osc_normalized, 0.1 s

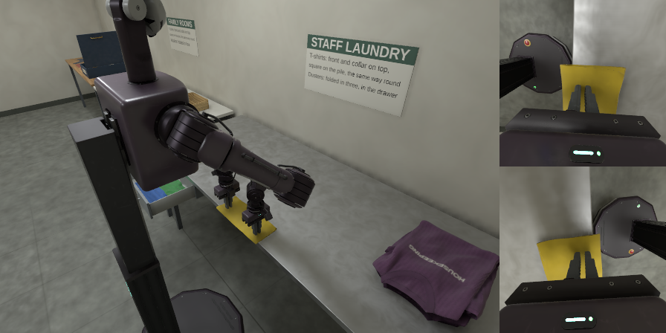R 346 -97 823, 0 0 -100, -100 0 0, 8. L 345 118 824, 0 0 -100, 100 -1 0, 7. Base. Camera -171 -787 1693, 49 69 -54, 80 -60 -4

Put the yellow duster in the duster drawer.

[0.056, 0.003, 0.001, 0.000, 0.000, 0.000, 0.84, 0.047, 0.000, -0.003, 0.000, 0.000, 0.000, 0.83, 0.000, 0.000, 0.000]
